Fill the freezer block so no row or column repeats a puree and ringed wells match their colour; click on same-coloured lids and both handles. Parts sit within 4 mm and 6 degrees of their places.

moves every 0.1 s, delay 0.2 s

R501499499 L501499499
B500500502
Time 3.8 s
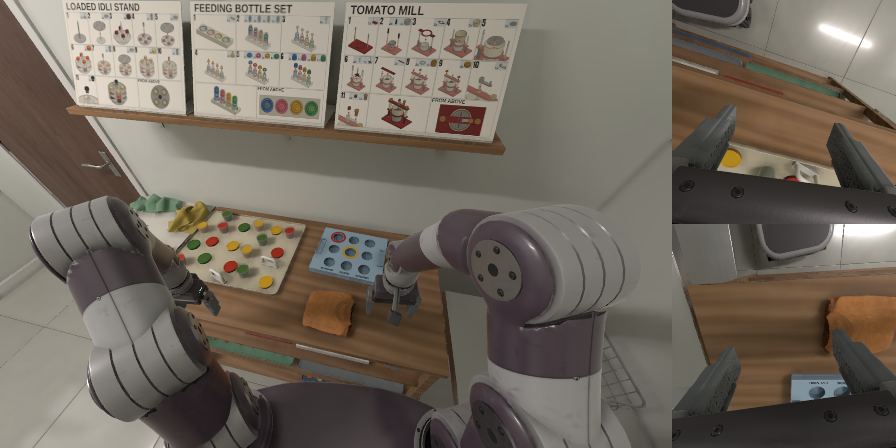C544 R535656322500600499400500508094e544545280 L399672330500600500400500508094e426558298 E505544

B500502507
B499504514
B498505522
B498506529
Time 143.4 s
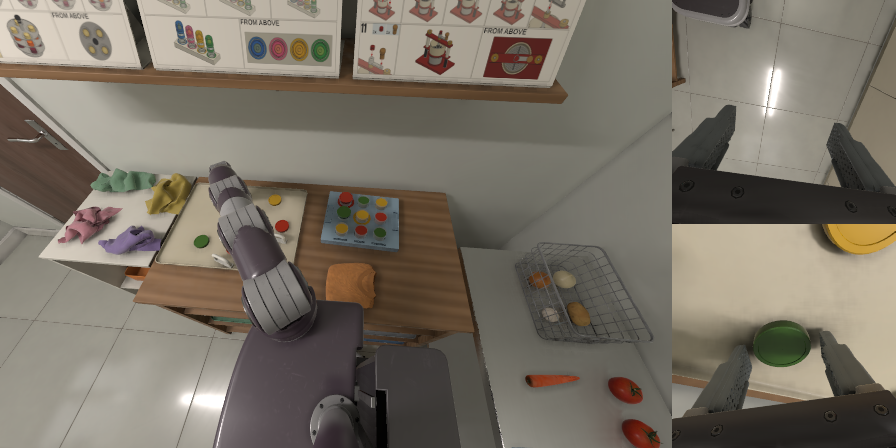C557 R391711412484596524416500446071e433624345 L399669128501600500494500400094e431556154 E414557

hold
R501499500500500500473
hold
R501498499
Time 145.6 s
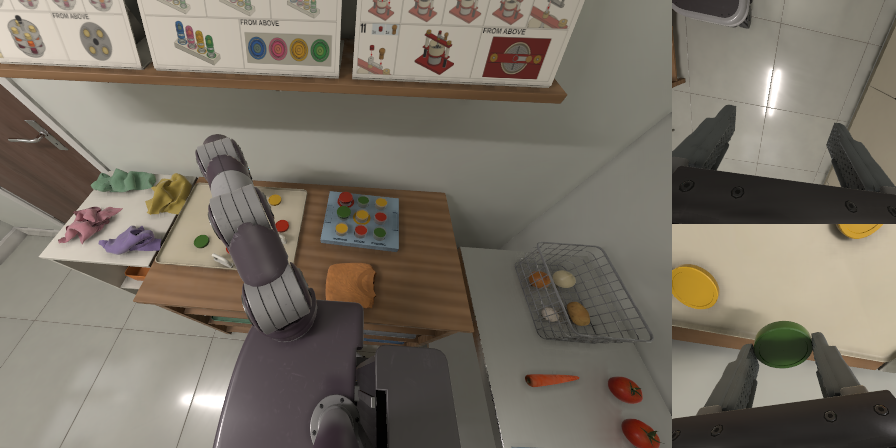C557 R411687411489595531406500467056e441590344 L399669128501600500494500400094e431556155 E414557

R557494495501519500500
R558496495501519499500
R558498496501519499500
R558499496501519499500
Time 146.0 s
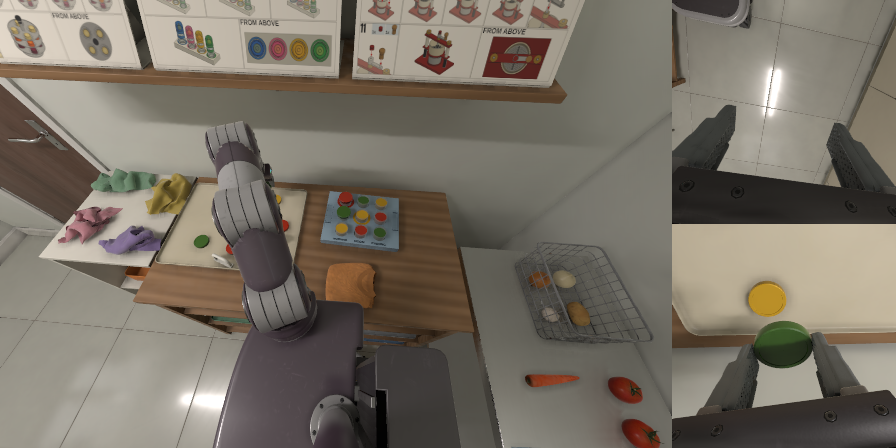C557 R435684409497594534400499493056e452581343 L399669128501600500494500400094e431556154 E414557

R558499495501519499500
R558499495502519499500
R558499495502520499500
R558499495502520499500
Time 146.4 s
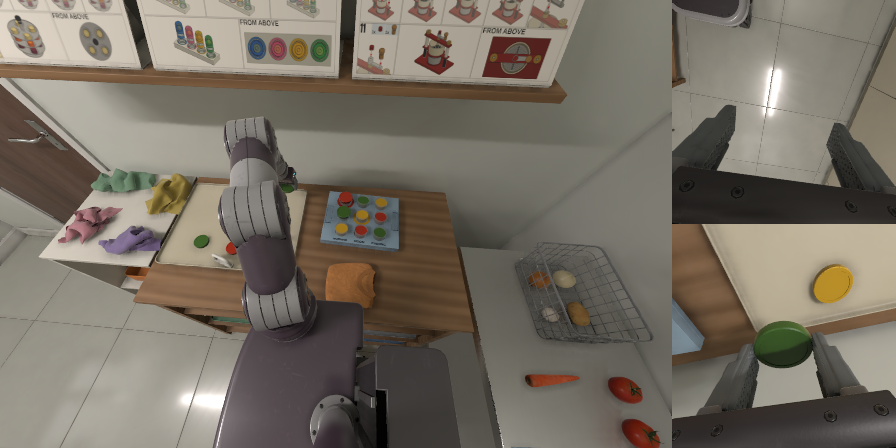C557 R458684407507593536402500520056e462579341 L399669128501600500494500400094e431556154 E414557

R558499494501519499500
R558499494501519499500
R558499495502519499500
R558499495502519498500
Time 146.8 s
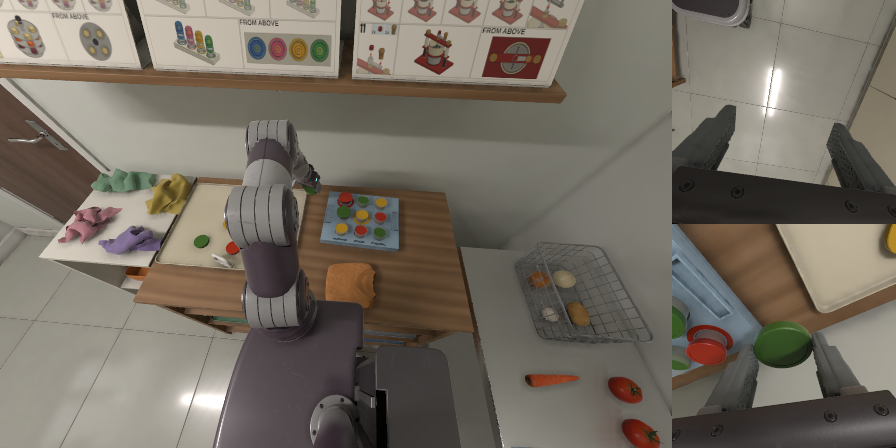C557 R482684405517592534411500546056e472579340 L399669128500600500494500400094e430556154 E414557

R558498494501519498500
R557498494501520498500
R556499494502519498500
R551499494502517498500
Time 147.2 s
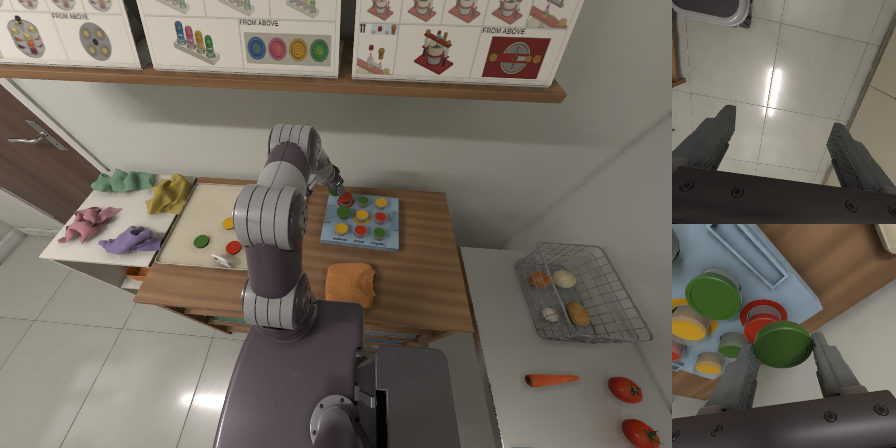C557 R506684403528591530427500568056e482581339 L399669128500600500494500400094e430556154 E414557

R544499494501515498500
R532498497500511499500
R522499497500507499500
R511499499
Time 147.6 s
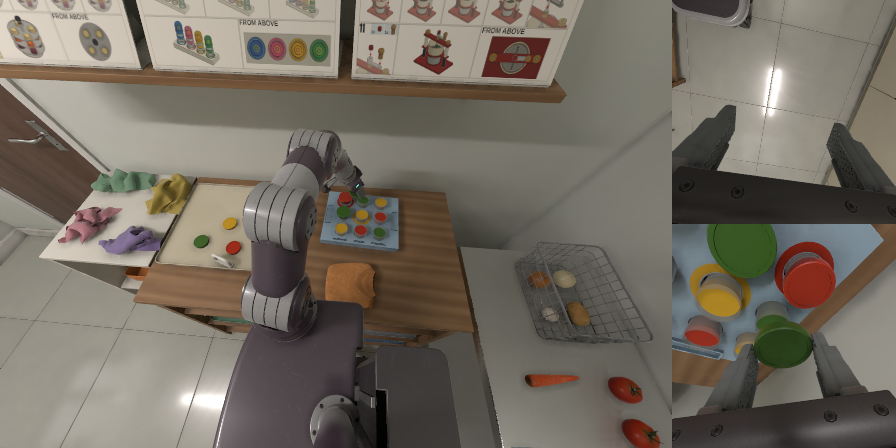C557 R522684401534591525442500581056e488583339 L399669128500600500494500400094e430556154 E414557

hold
R500499499500501500500
hold
hold
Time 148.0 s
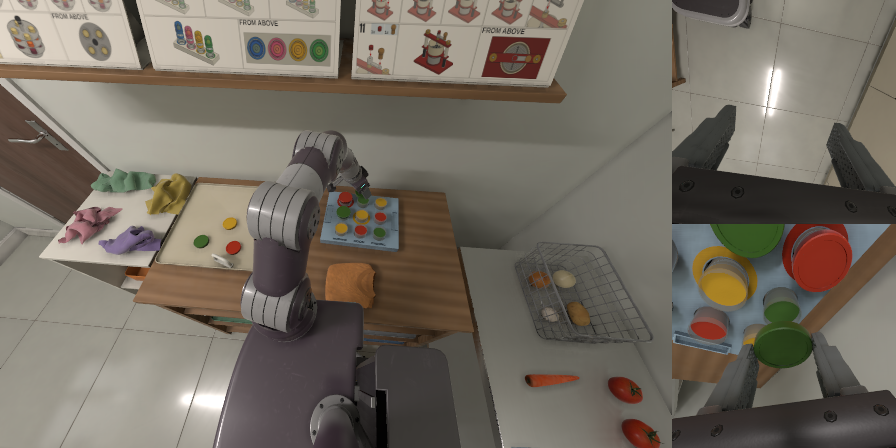C557 R527684401536590523446500584056e491585339 L399669128500600500494500400094e430556154 E414557

hold
hold
hold
R499499500
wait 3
R503515502
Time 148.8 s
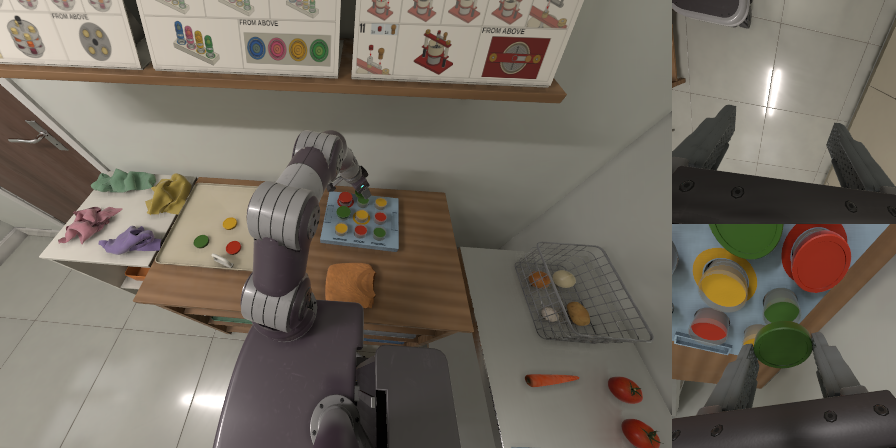C557 R526684401536590523446500584056e491585340 L399669128500600500494500400094e430556154 E414557

R506529504
R505529503
R502519501
R500511499
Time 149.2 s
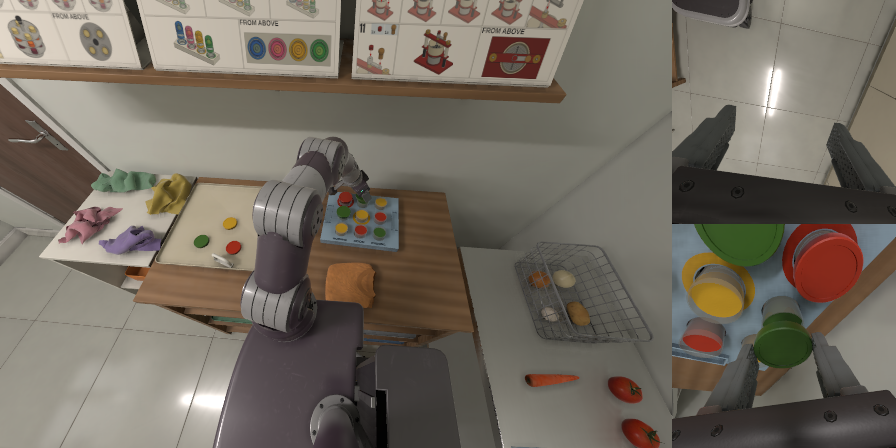C557 R528693402536591523446500584056e492592342 L399669128500600500494500400094e430556154 E414557

R500506499
R502503501
R505501503500500501500
R505503502496500506500
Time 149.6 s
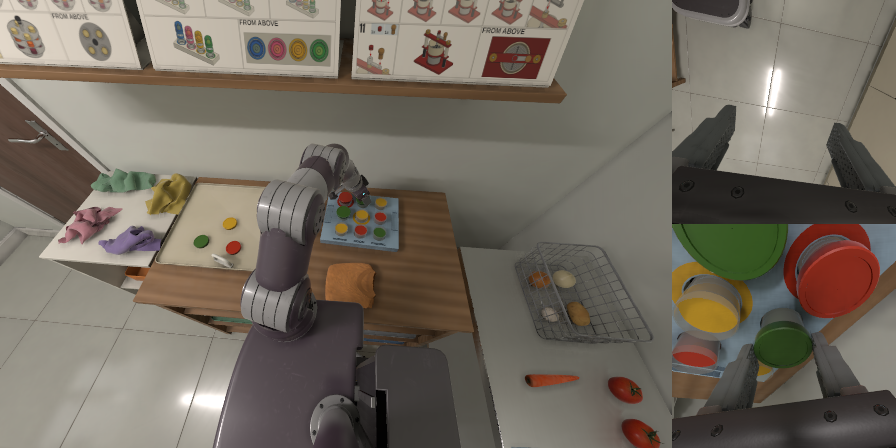C557 R528697402536591523446500584056e492595343 L399669128500600500494500400094e430556155 E414557

R502505500492500511500
R500503499494500509500
R500500500498500504500
hold
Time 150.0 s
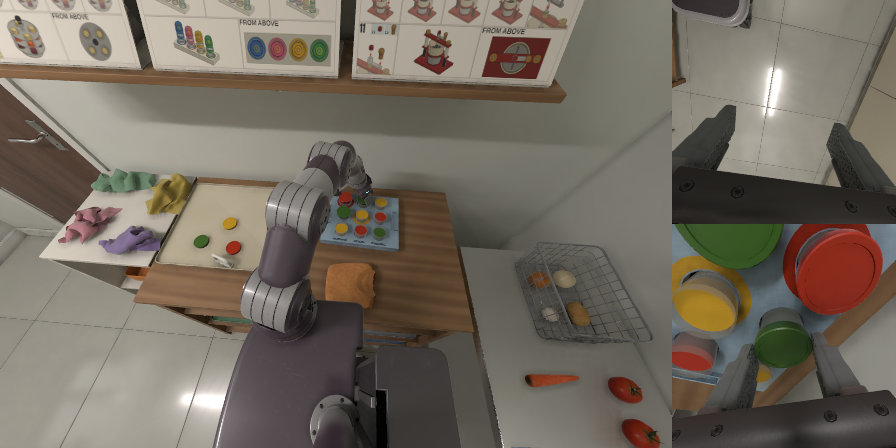C557 R529699403526595516446501584056e497596346 L399669128500600500494500400094e430556154 E414557

hold
R499504498
R498509498
R498510498
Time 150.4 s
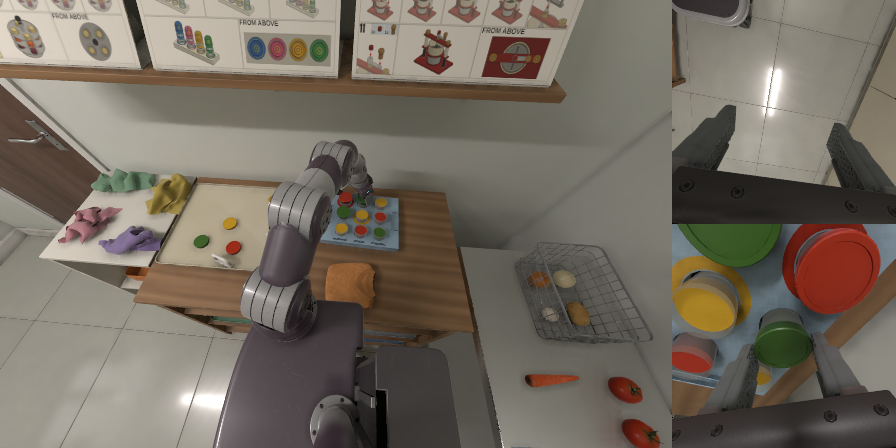C557 R530699403525596516446500584056e497597347 L399669128500600500494500400094e430556155 E414557

R499513498
hold
R499511498
R499506498
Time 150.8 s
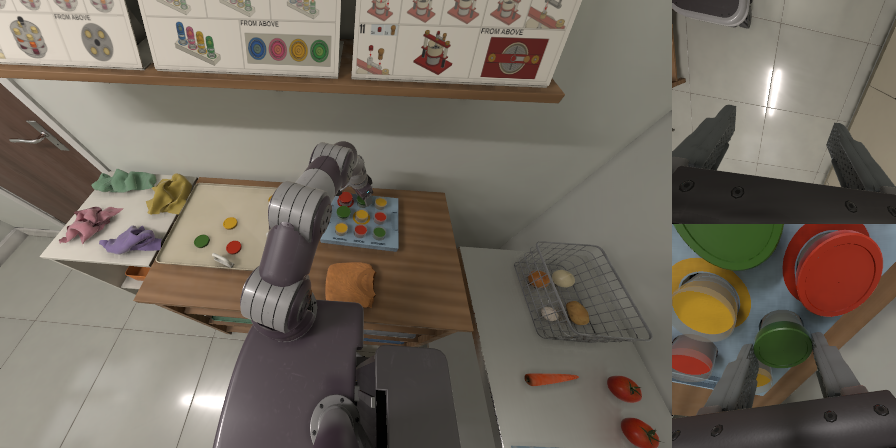C557 R530700405526595517446500584056e497598348 L399670128500600501494501400094e430556156 E414557

R499501498
R499500498
R499499498
hold
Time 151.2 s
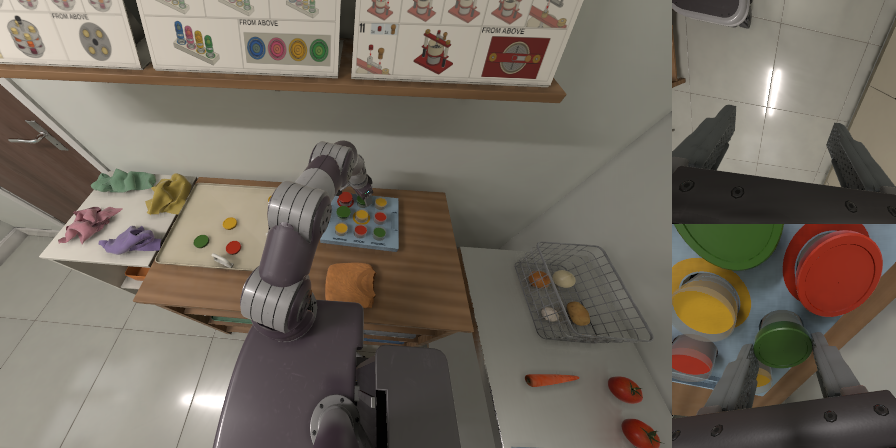C557 R529699403525595516446500584056e497596346 L398669128500600500494500400094e430556154 E414557

hold
hold
R500499500500500500510
R500499500500500500506
hold
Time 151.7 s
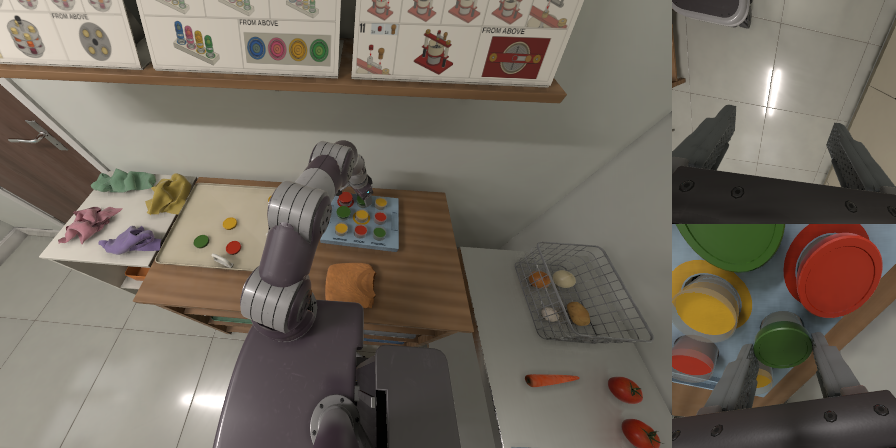C557 R529699403525596516446500584056e497597347 L399669128500600500494500400094e430556154 E414557

hold
hold
hold
R499498499500499500500
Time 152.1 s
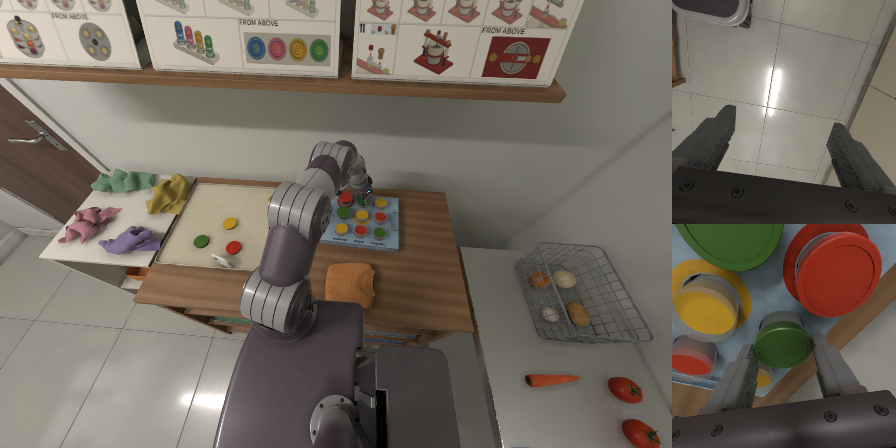C557 R529699403525596516446500584062e497597347 L399669128500600500494500400094e430556154 E414557

R494488499500497500500
R486478501500495501500
R470479503499489502500
R457488504498484502509
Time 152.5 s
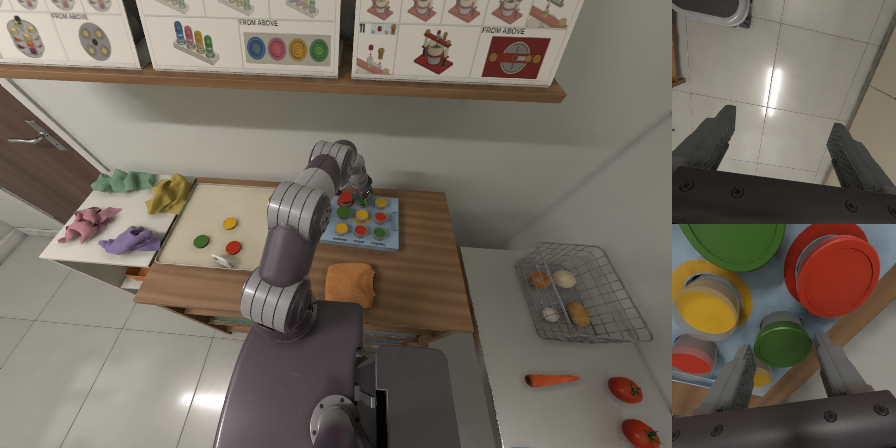C557 R527696403524596516443500583062e495592346 L398669128500600500494500400094e430556154 E414557

R451495504498482502500
R449498505498481502500
R449500505497481502500
R449500504497480502500
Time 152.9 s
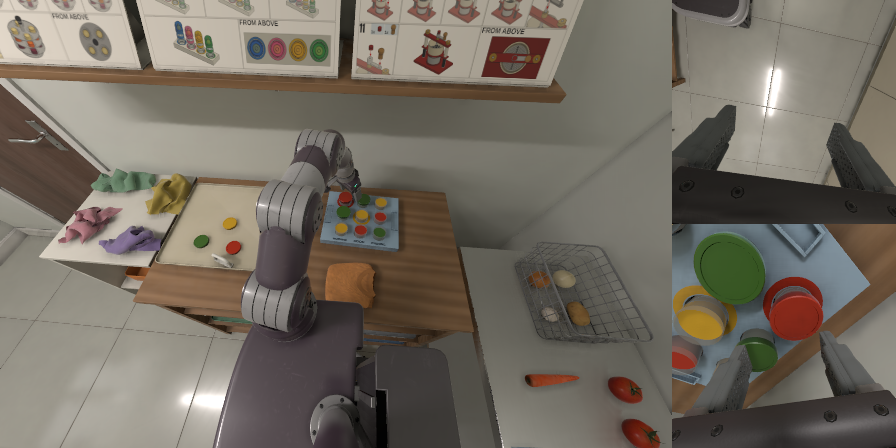C557 R510692405518597519426500568071e487587346 L399669128500600500494500400094e430556155 E414557

R450500504498480502500
R450499504498481502500
R449499503497481502500
R449500503497481502500
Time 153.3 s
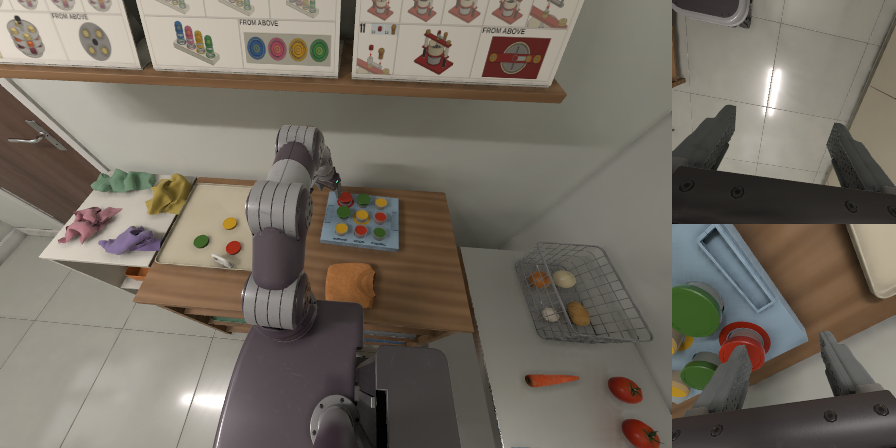C557 R489692407511597520410501544071e477586347 L399669128500600500494500400094e430556154 E414557

R450500504497481502500
R450499504497480501500
R450499503497480501500
R450499503497481501500
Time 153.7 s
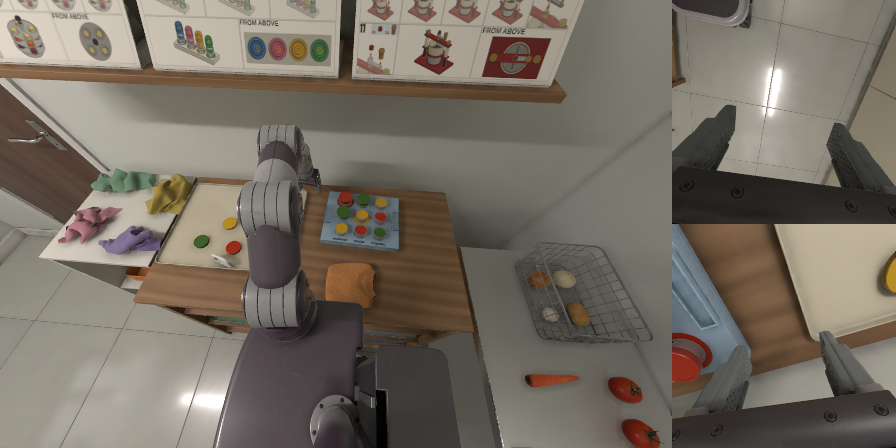C557 R471692409505598517402501521071e470587349 L399669128500600500494500400094e430556154 E414557

R450500503497481501500
R452500503498481501500
R456501503498483500500
R462503502498485500500
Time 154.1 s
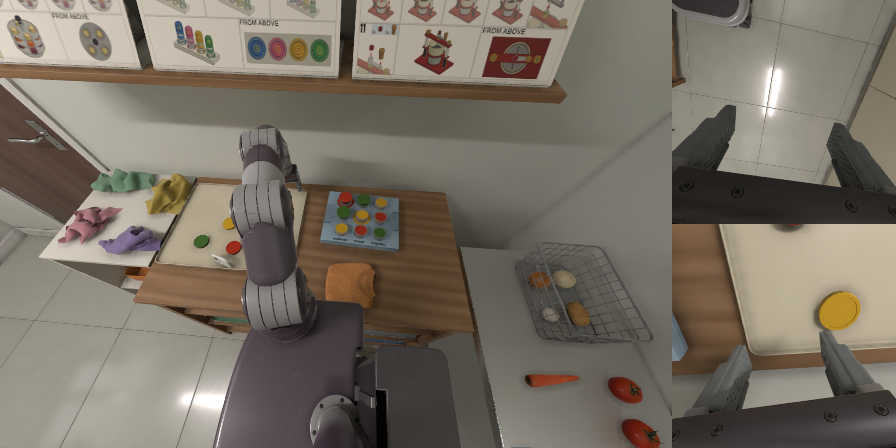C557 R447692410499599513401501489071e457592350 L399669128501600500494500400094e431556154 E414557

R473507501499489501500
R485508501500494501500
R494505500500497500500
hold
